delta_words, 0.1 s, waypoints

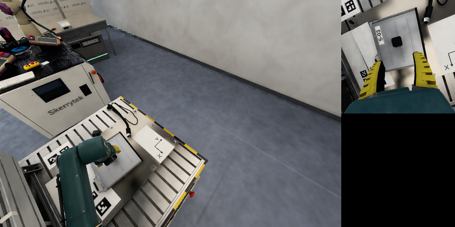R -291 606 226, -24 94 25, 73 0 69, 71. Base. Camera 934, 0 78 63, 100 0 0

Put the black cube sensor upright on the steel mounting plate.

done
